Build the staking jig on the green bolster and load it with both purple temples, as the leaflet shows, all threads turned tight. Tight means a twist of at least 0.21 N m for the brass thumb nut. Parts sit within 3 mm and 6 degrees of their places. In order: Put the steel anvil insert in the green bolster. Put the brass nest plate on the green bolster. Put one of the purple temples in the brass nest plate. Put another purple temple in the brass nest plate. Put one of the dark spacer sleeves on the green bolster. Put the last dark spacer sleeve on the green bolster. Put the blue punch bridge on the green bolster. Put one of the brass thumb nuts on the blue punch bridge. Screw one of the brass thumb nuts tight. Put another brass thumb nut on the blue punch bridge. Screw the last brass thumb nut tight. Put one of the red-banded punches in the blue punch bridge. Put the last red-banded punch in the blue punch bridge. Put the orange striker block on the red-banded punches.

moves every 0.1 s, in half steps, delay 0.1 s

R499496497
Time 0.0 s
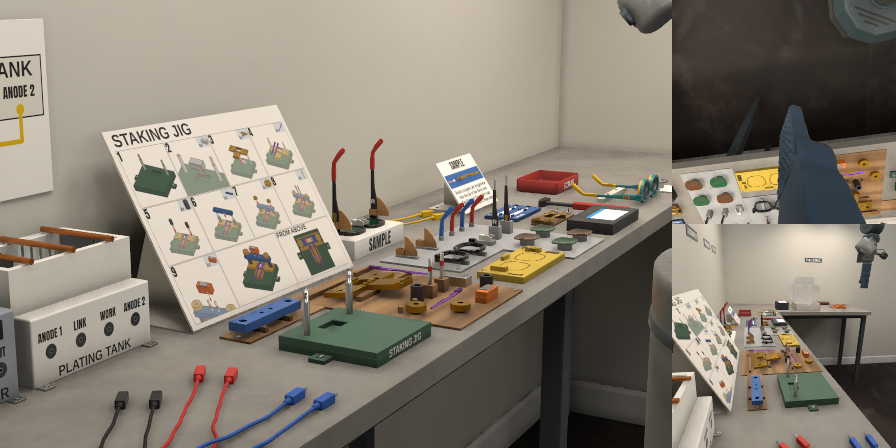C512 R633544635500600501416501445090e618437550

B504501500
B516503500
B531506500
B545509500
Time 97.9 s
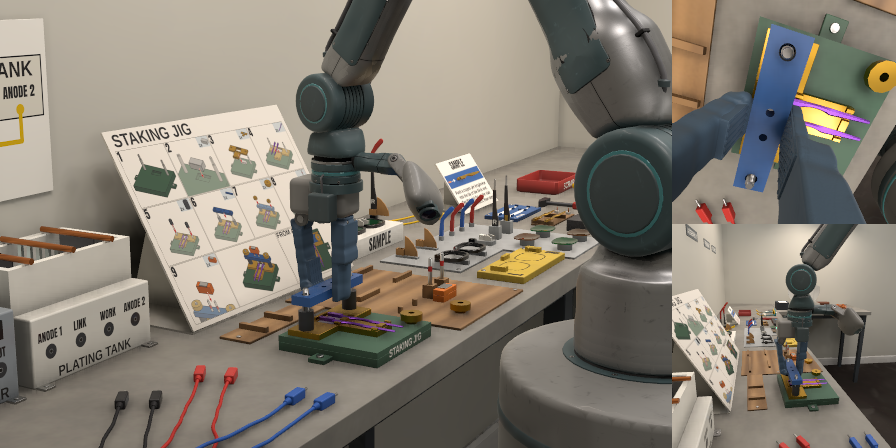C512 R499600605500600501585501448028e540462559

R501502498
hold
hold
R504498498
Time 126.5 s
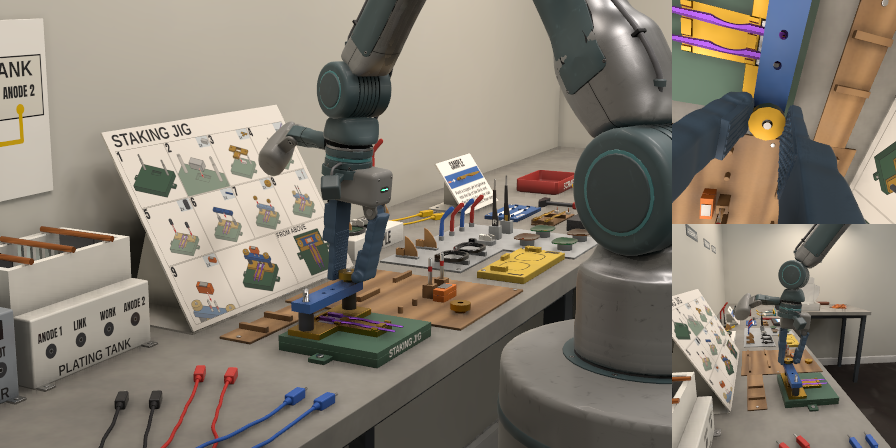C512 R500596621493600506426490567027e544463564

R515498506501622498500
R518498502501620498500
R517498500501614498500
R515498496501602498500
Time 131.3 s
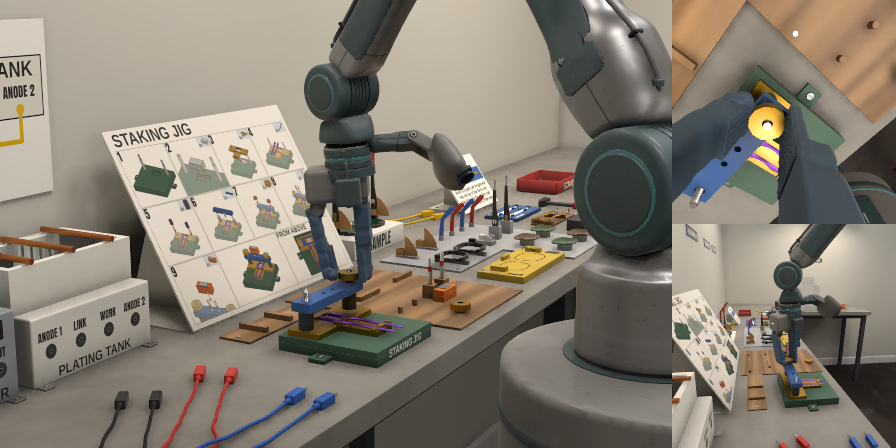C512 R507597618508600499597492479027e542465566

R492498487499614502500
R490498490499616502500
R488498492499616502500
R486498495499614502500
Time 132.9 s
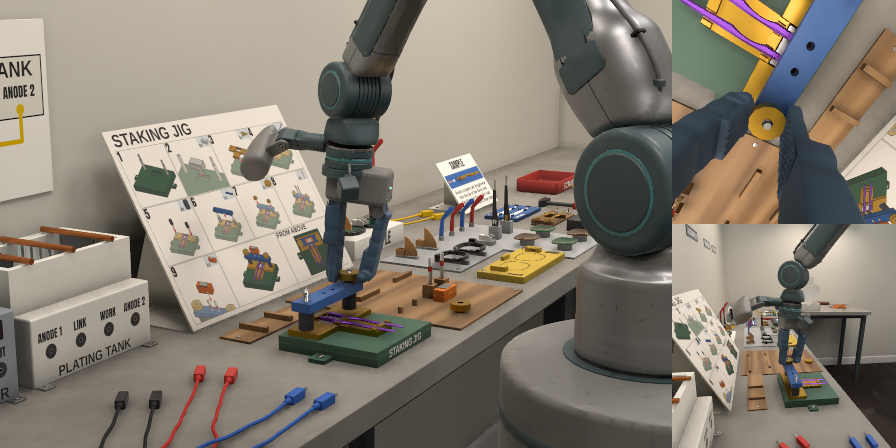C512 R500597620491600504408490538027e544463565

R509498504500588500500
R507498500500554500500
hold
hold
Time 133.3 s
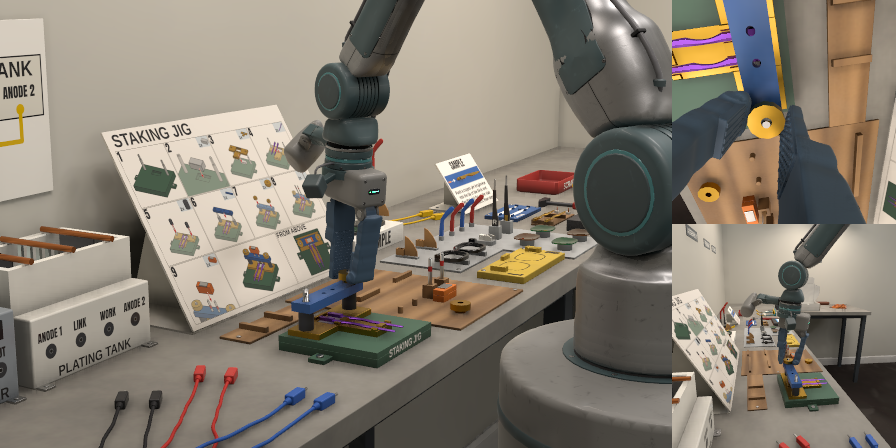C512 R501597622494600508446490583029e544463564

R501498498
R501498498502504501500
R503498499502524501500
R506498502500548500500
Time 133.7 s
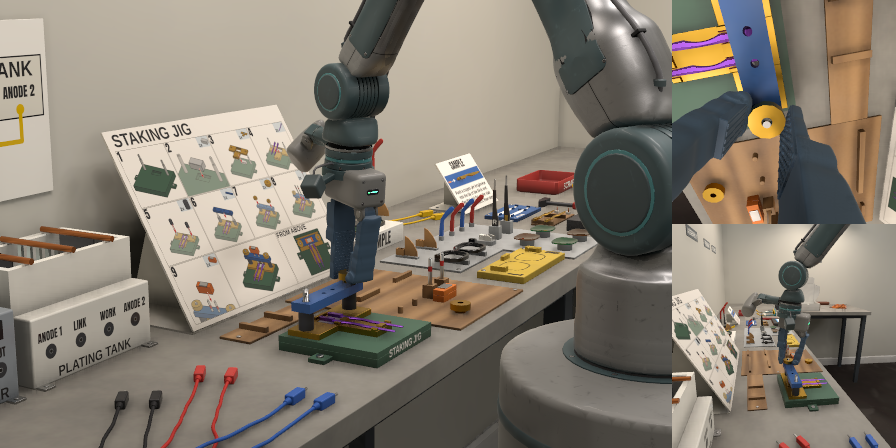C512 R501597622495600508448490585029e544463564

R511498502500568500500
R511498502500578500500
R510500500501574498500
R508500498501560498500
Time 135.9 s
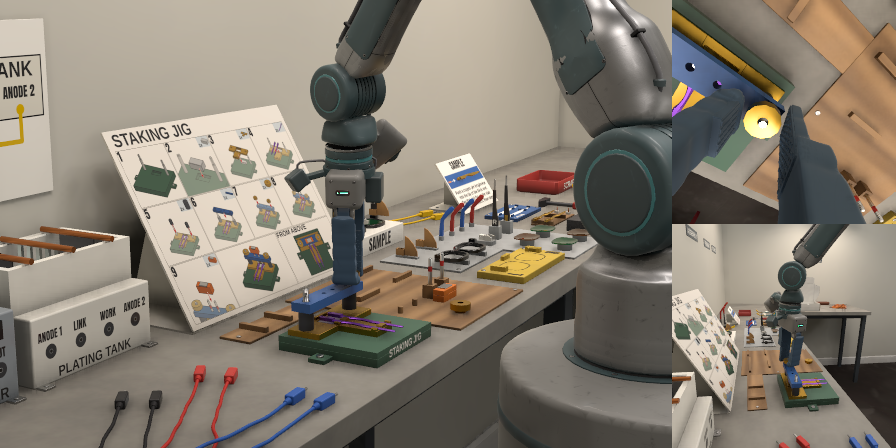C512 R504596623501599510517490598035e543463564

R501480498
R501470498
R504464498500494500500
R510464500498470499500
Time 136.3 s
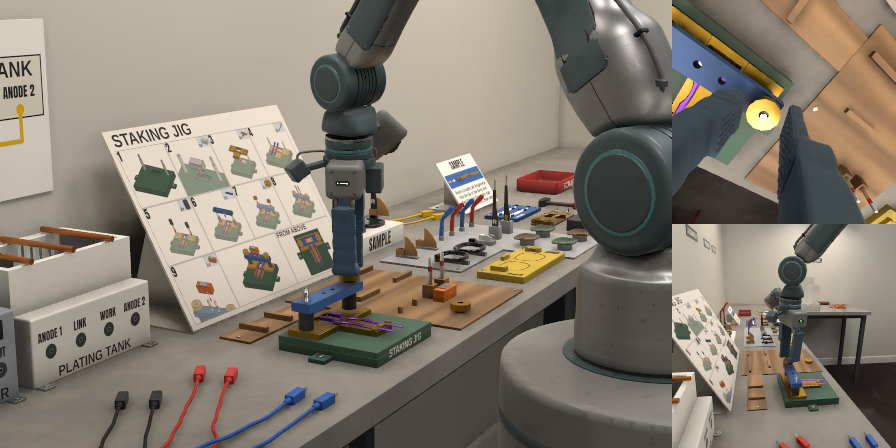C512 R504592623500599510516490598035e544462563

R521468502498442499500
R528480505500416500500
R534490506500398500500
R537498506500390500500
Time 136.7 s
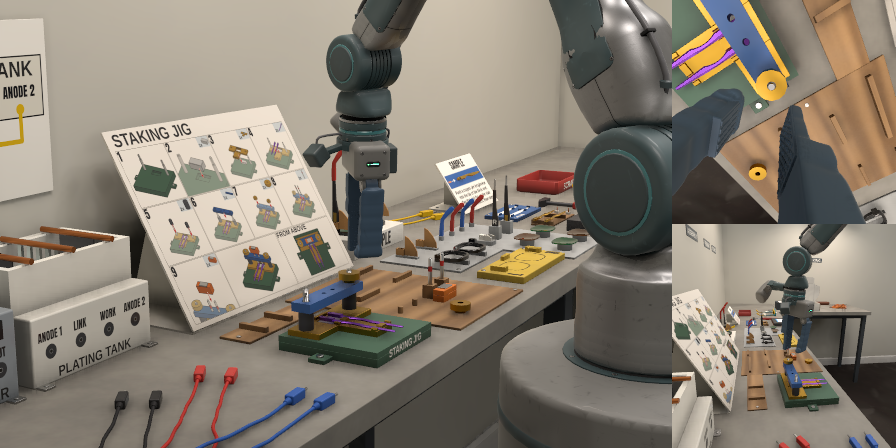C512 R508587624497600509470490595035e549459560

R536500507498390499500
R537502506498390499500
R534506506498390499500
R535508505500390500500
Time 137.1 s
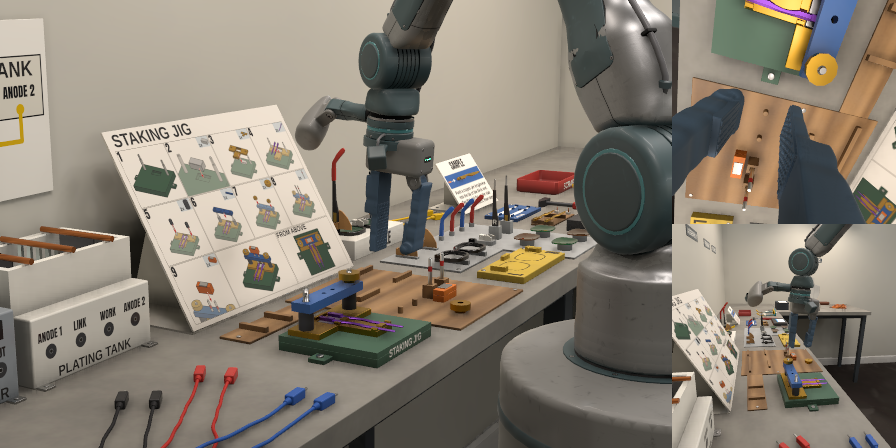C512 R516588626493600504411492545035e553458562

R535508505500390500500
R535508505500390500500
R536510507501390498500
R536512507501390498500
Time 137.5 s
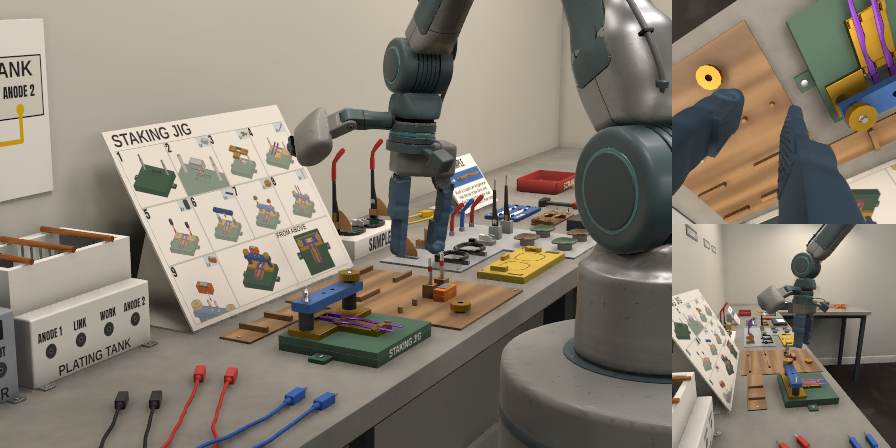C512 R523590627492600499406492468035e556459565

R535512505499390497500
R535512505501390498500
R534512506501392498500
R535514505501392498500
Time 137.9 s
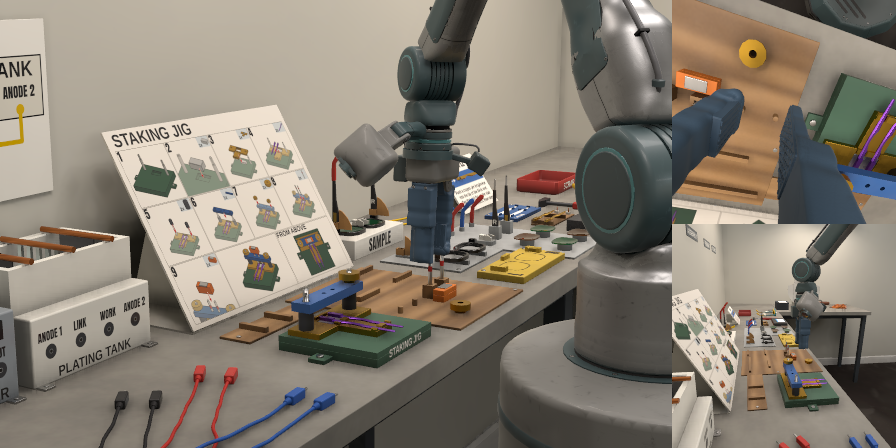C512 R530593629496600496457494410035e558461569

R534516506501392498500
R535516505501392498500
R535518505501392498500
R535518505502392501500
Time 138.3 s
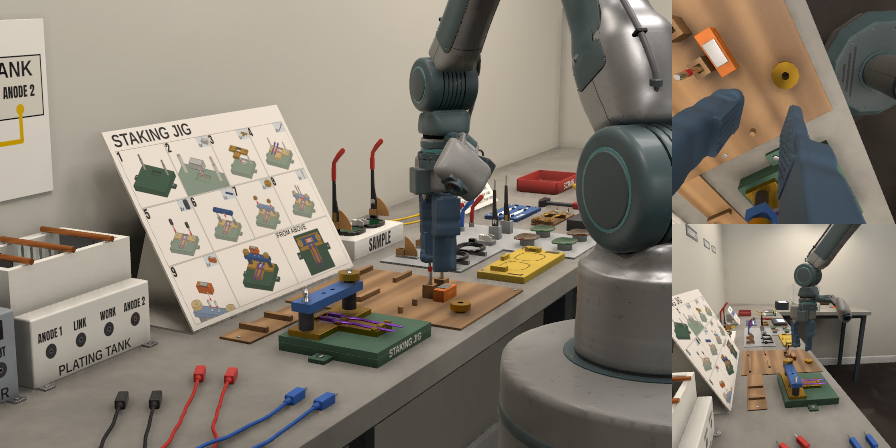C512 R538597630501600496533496406035e559463572

R534520506502392501500
R533522505503396499500
R531526504501406498500
R522526503501428498500
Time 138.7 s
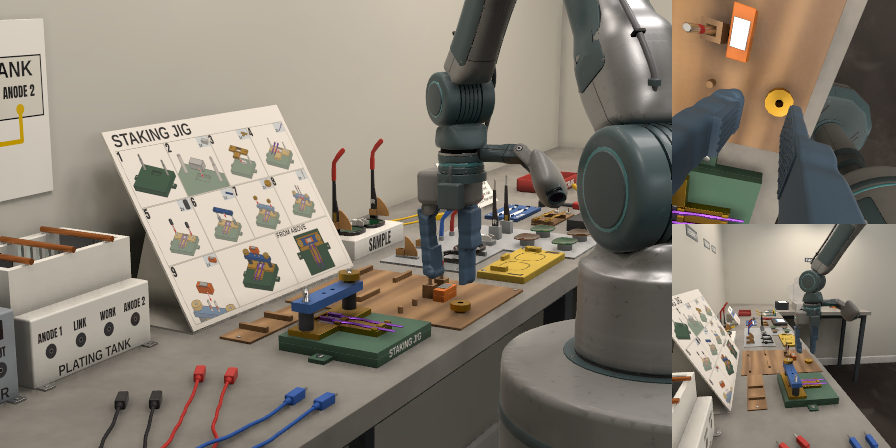C512 R545602632503600499589497455035e561464574

R515522503500452500500
R507512500502476501500
hold
R501498496501500498500
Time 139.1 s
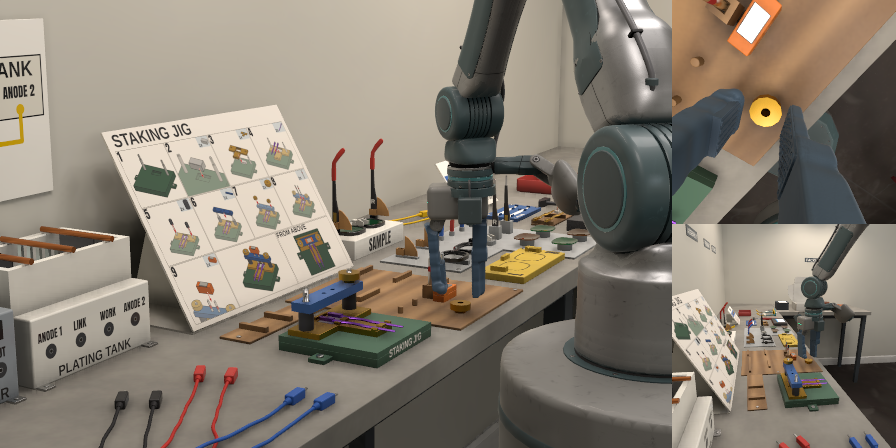C512 R547606633503600500599497484035e561466577

hold
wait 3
R499496497
hold
hold
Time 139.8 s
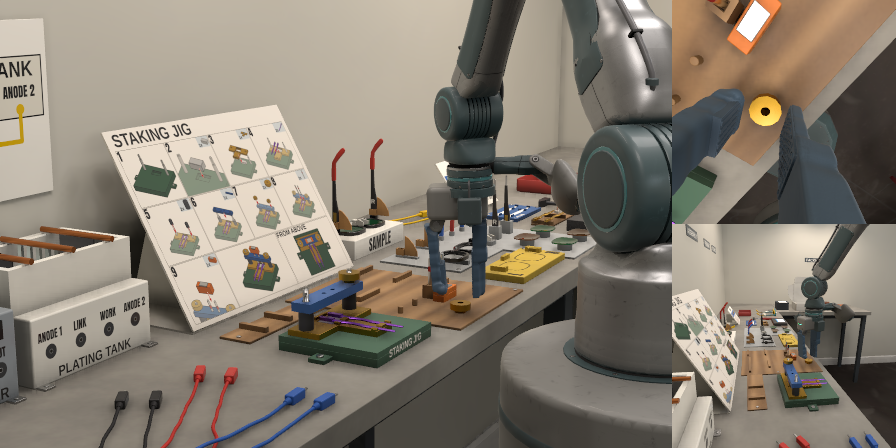C512 R547606633504600500599496484035e561466577

R499498497
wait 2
R499506497
R499514497
R499520497
R498518499
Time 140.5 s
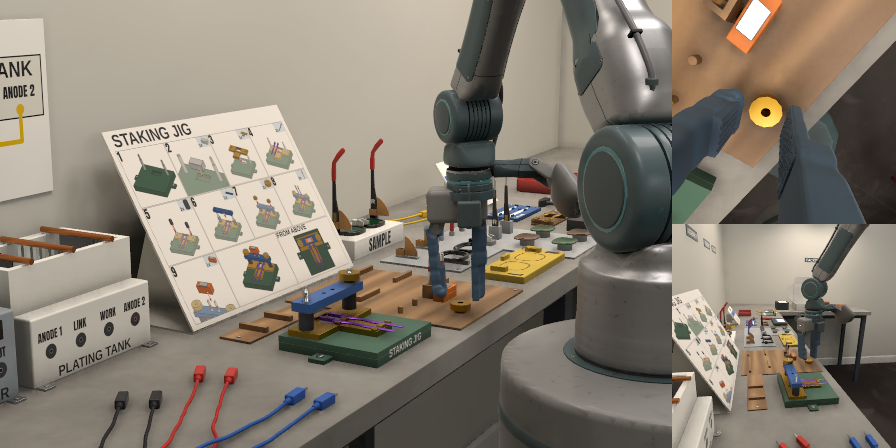C512 R547608632504600500599496484035e561467578

R498516499
R497514498
hold
R498500499
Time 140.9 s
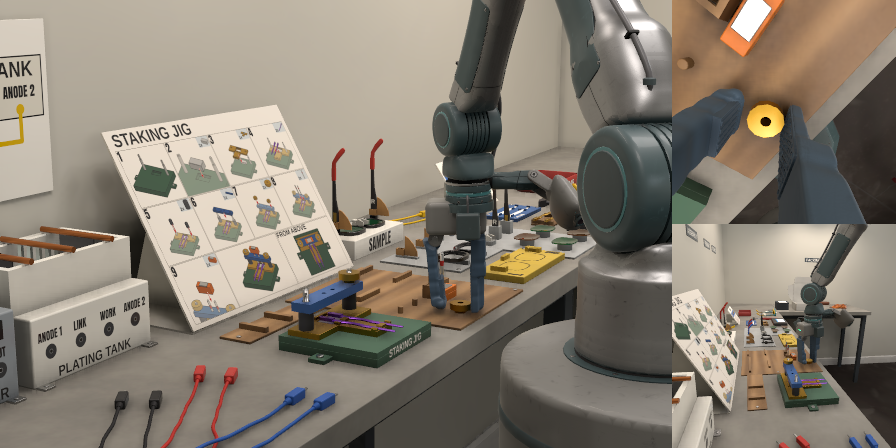C512 R547612632504600500599496484035e560469581

hold
R498498499502502501465
hold
R501496498500500500500
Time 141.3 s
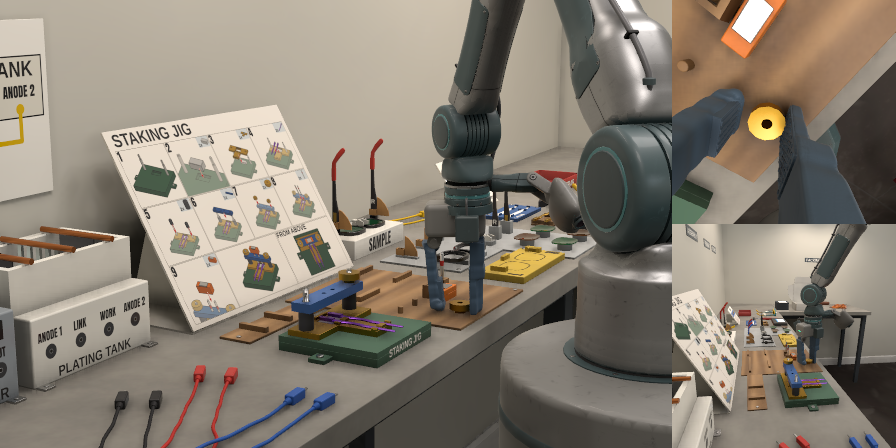C512 R547612633503600500598497483035e560469581

R501496498
hold
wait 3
R499494497
R496486495
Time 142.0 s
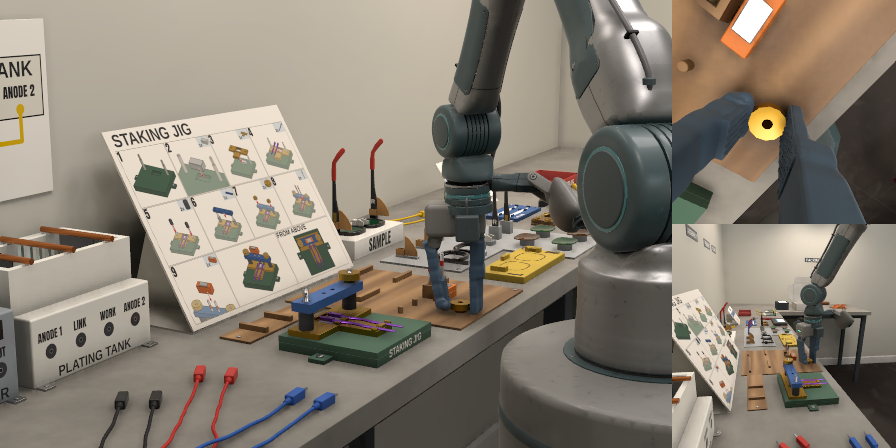C512 R547612633504600500599496483027e560469581

R481464485500492500500
R462444474500484500500
R437436457500474500500
R422440447500468500500
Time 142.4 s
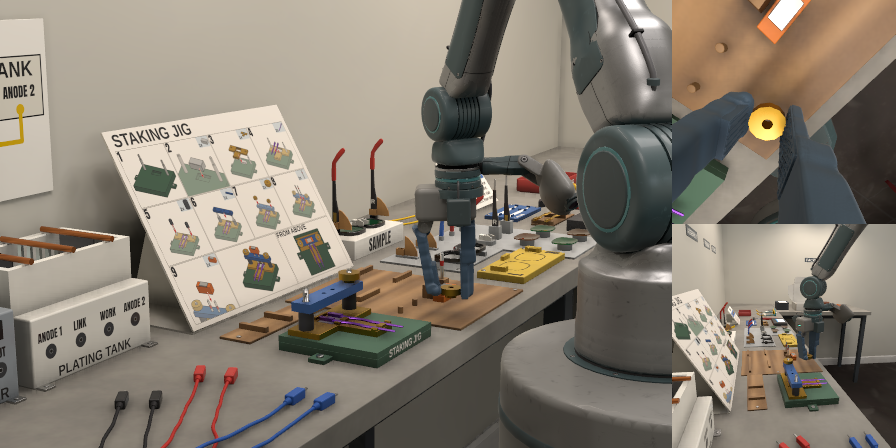C512 R541604629504600500600496491027e559465576

R412448441500464500500
R409454441499462502500
R408460440499462502500
R408462440499462502500
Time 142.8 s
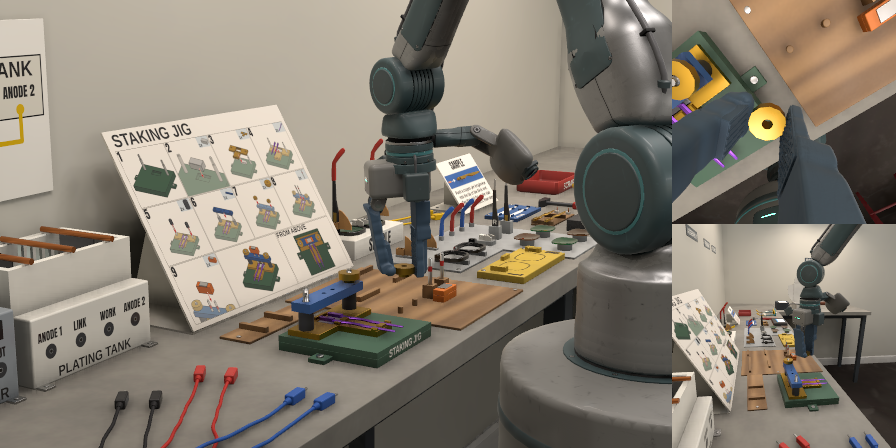C512 R523594618504600502598496517027e553459563

R406468439499460502500
R406474439499460502500
R408484440499462502500
R414492445499464502500
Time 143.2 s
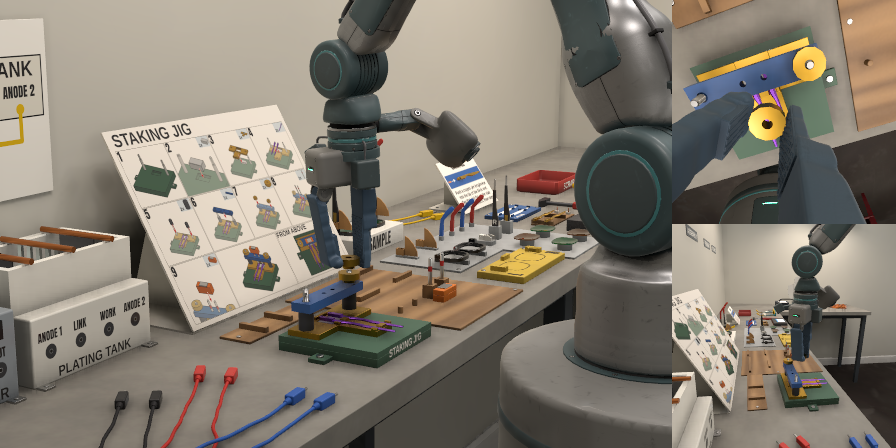C512 R503588605504600503590495544027e547457554

R437508457499474502500
R462518474499484502500
R483516489499492502500
hold
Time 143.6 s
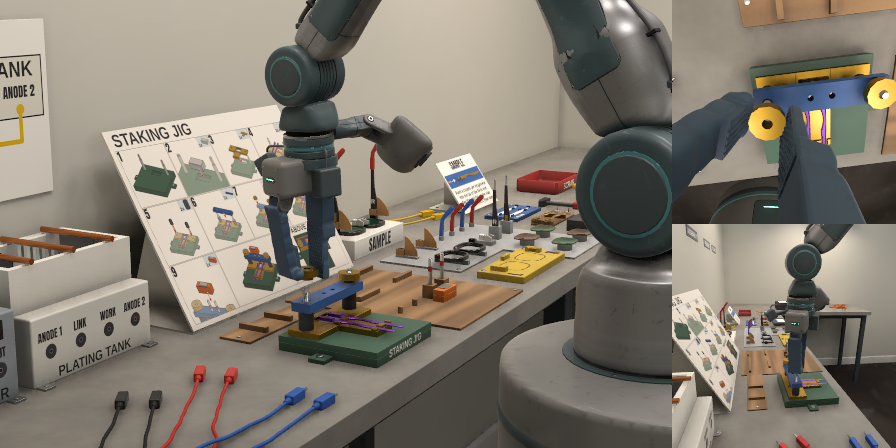C512 R491590597503600503581495558027e541458551

hold
hold
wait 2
R504498501
hold
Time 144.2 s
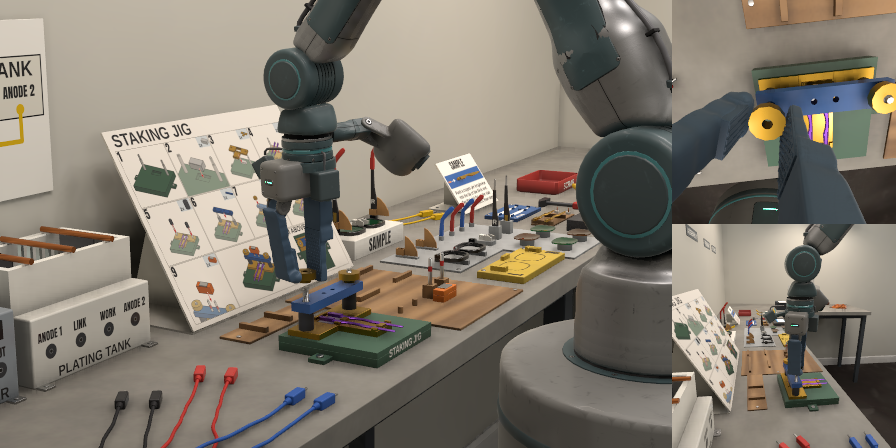C512 R491591597503600503581496559027e540459551

hold
hold
R501502498
R501508498
R503512499
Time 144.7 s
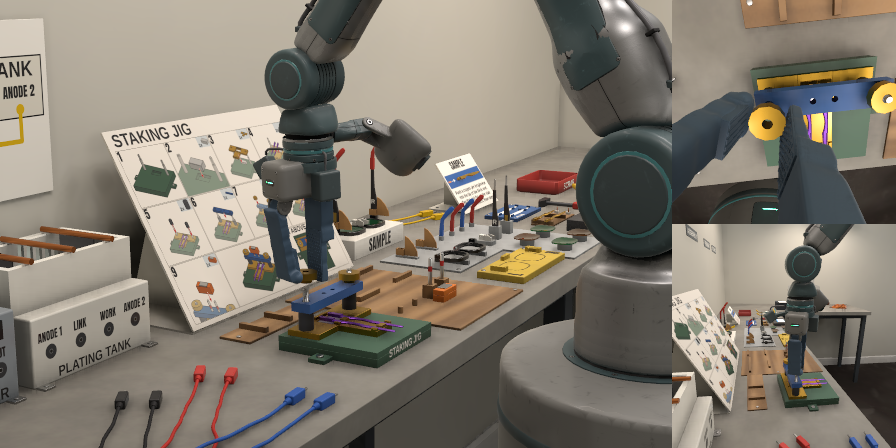C512 R491591597503600503581496559027e540459551

R503514499
R503516499
R501516498
R501510498
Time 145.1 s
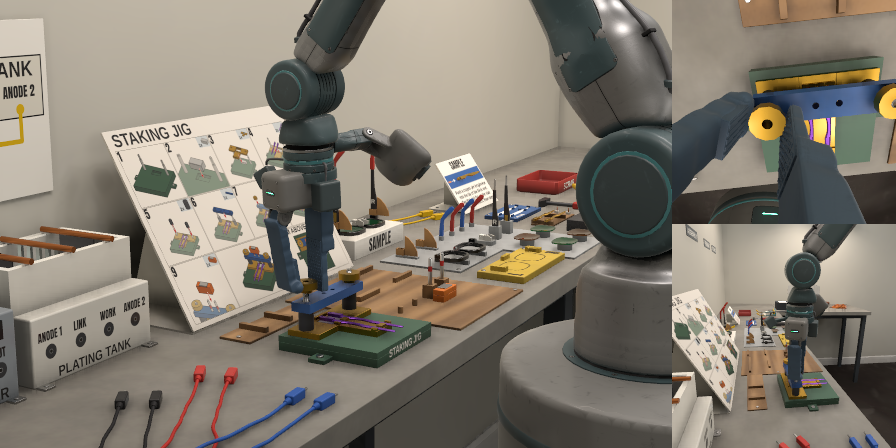C512 R492594597503600503581496559027e538460553

hold
hold
R505500496500538500500
R506500492500576500500
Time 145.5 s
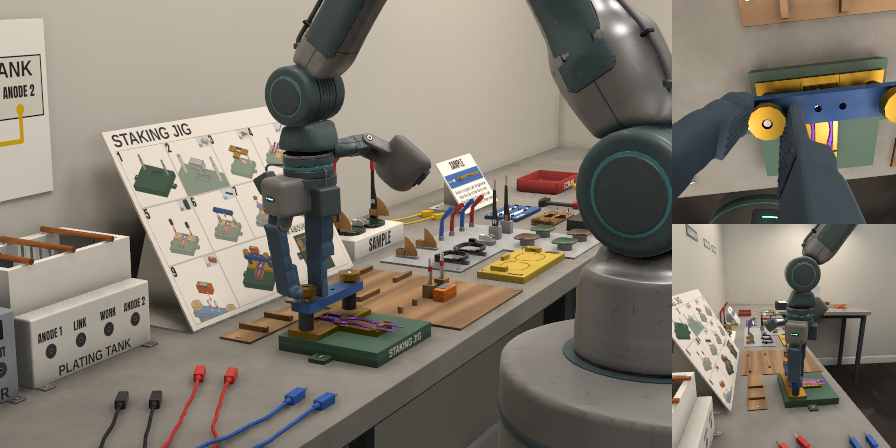C512 R491596597503600503581496559027e538461553

R505500489500602500500
R503500485500614500500
R500500486500620500500
R497500486499620502500
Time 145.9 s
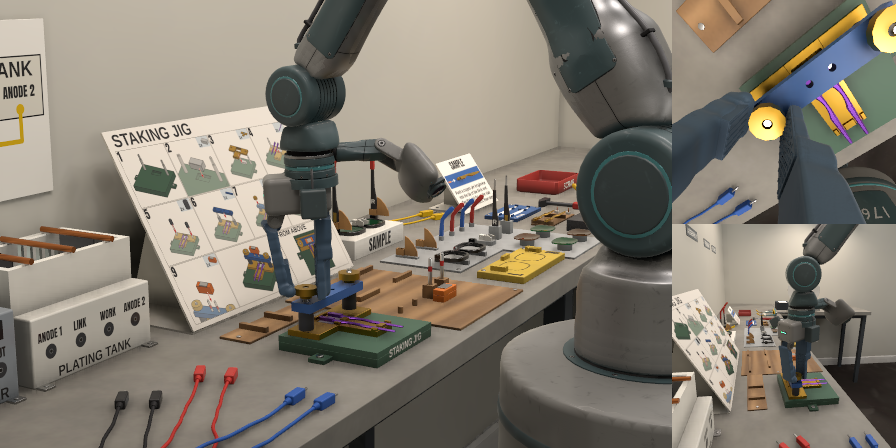C512 R492596595504600501600497497027e538460553

R493500488499618502500
R491500489499620502500
R488500492499620502500
R487500494499620502500
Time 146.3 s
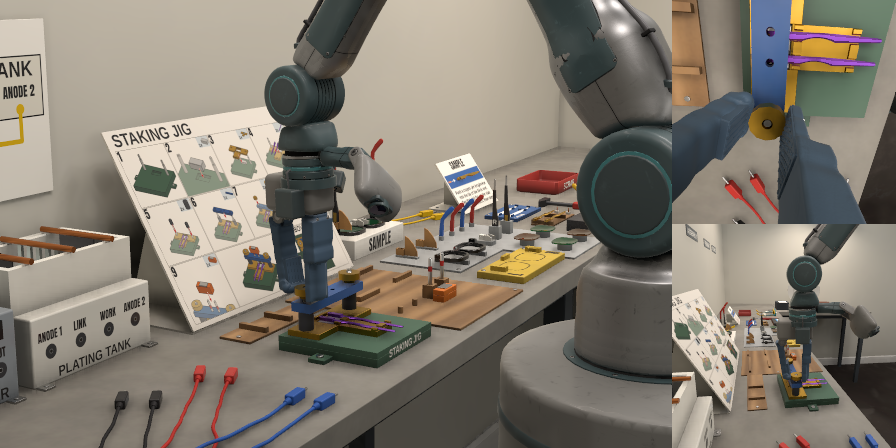C512 R491596593502600498563497422027e538460553

R487500498499618502500
R486500500501620503500
R486500503501620503500
R488500507501620503500
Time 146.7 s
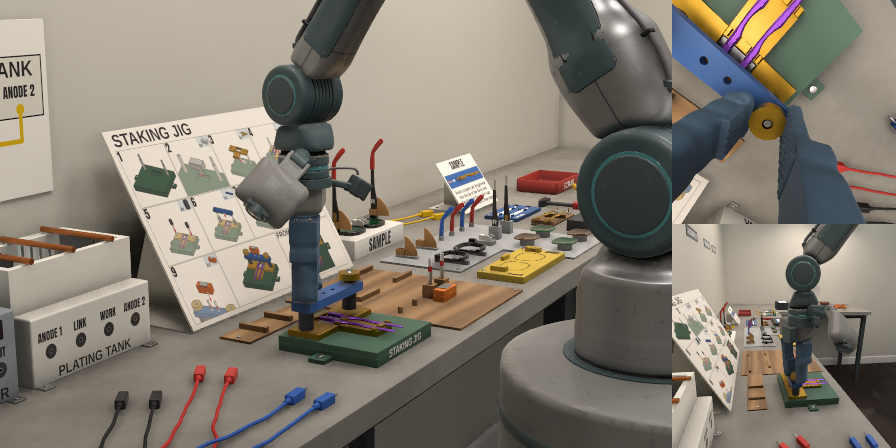C512 R488596592499600497482497402027e537461553

R489500509501620503500
R492500512502620501500
R494500513502618501500
R497500515502618501500
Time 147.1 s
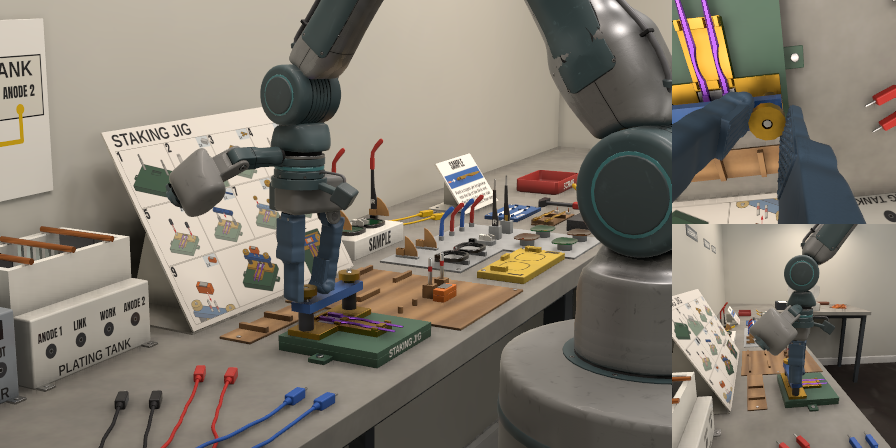C512 R486596593496600498414496450027e537461553

R500500514502620501500
R504500515502620501500
R507500514502620501500
R510500514503620499500
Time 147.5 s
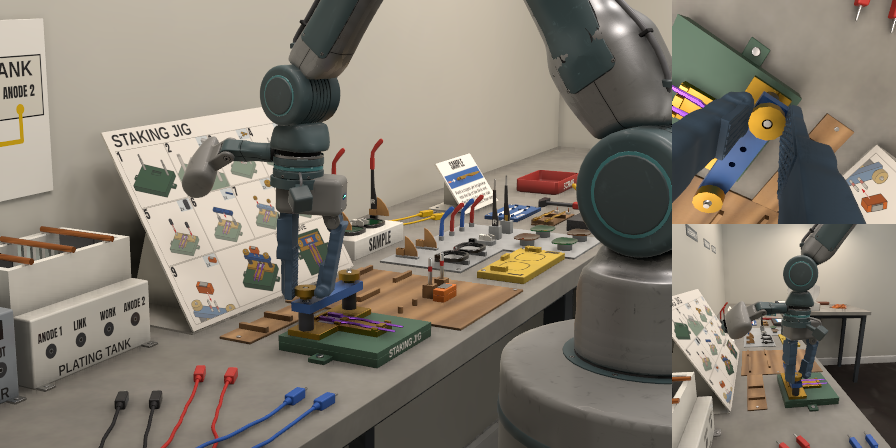C512 R485596596496600501406495532027e537461554

R512500511503620499500
R514500507503620499500
R515500506503620499500
R515500503501618498500
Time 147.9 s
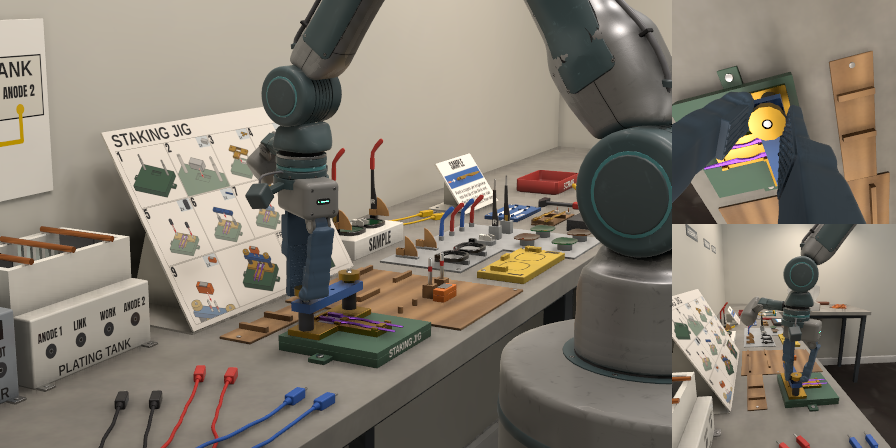C512 R487596598498600504463495593027e537461554

R514500500501606498500
R513500499501588498500
R508500498501554498500
hold
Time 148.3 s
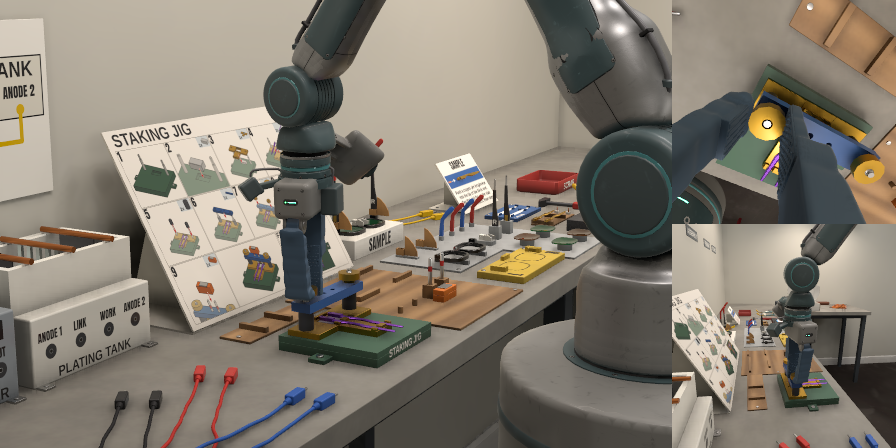C512 R490596598501600504537496593027e537461554

R503500499500504500500
hold
hold
R502500501501500498510
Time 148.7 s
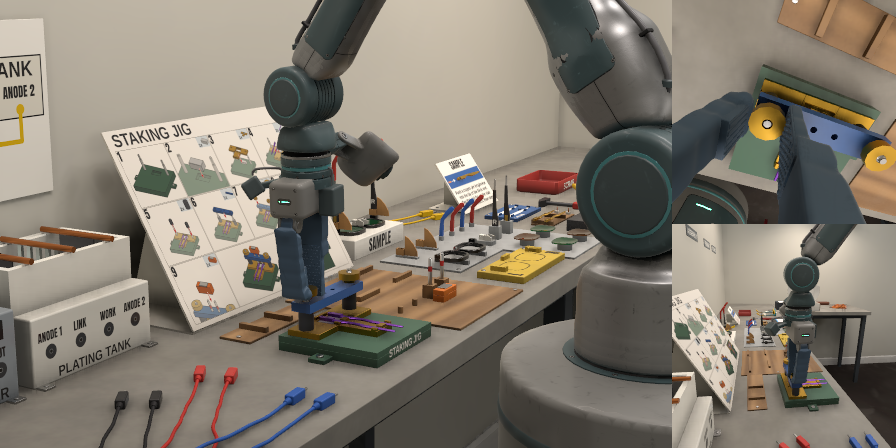C512 R490596598501600504545496589027e537461554

R502500501501500498508
hold
hold
R503496499502494501500
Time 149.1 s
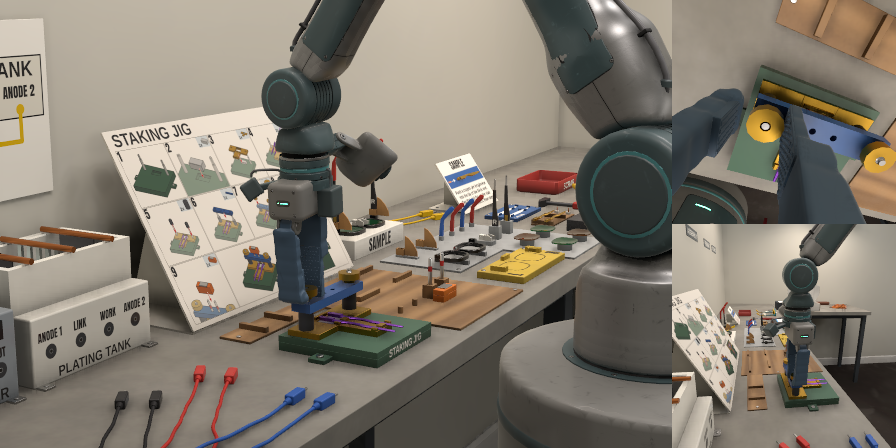C512 R490596599502600504545495589035e537461554

R498496503504462501500
R493496507510426500500
R488496504508398498500
R486496500504384501500
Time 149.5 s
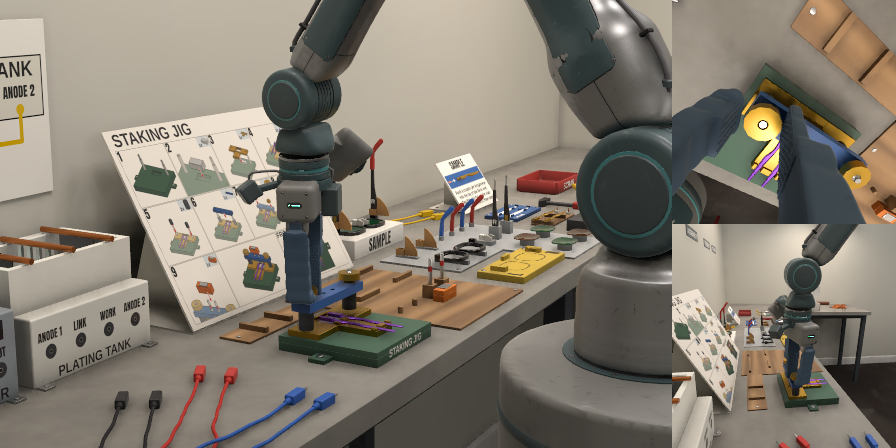C512 R489596600500600509511491599035e537461553

R486498495500380500500
R487498491499378502500
R487498487499378502500
R491496484499378502500
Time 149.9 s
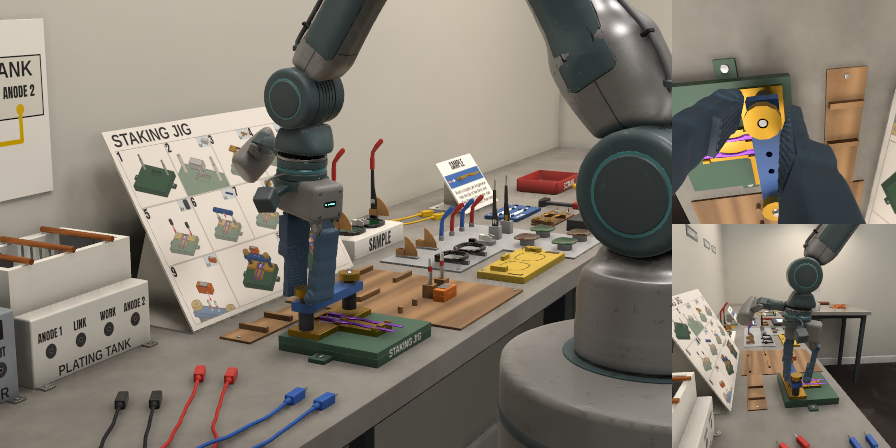C512 R485596599494600507431490572035e537460553

R495498482500378500500
R496498481499378502500
R502498479499378502500
R505496482499380502500
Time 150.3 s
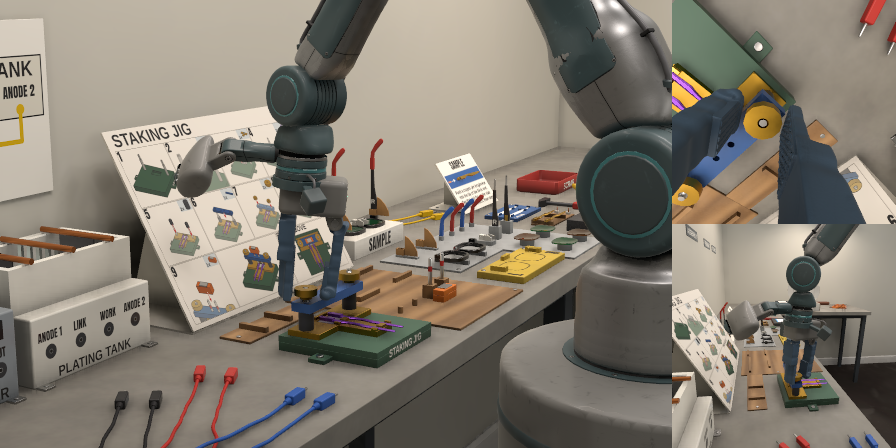C512 R484596595491600500401491492035e538460553

R511496483500380500500
R513498485500378500500
R516498487498378499500
R518498491498378499500
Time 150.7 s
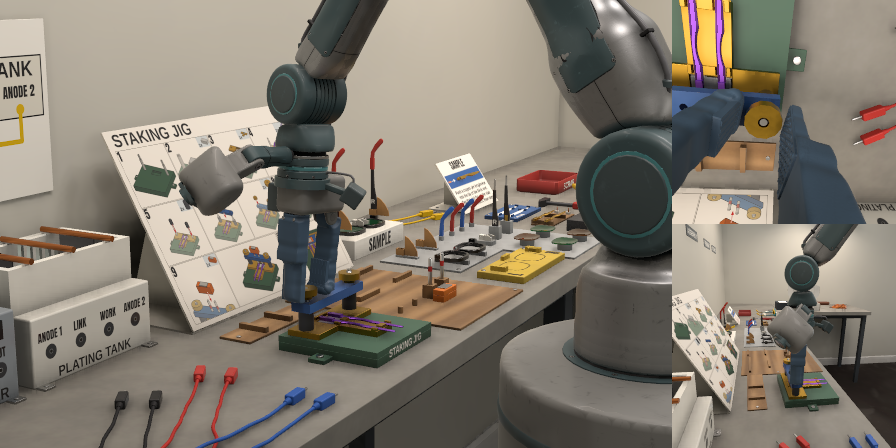C512 R486596592494600494442492419035e538461554

R519498496498378499500
R522498500498378499500
R521498505500380500500
R520498506500380500500
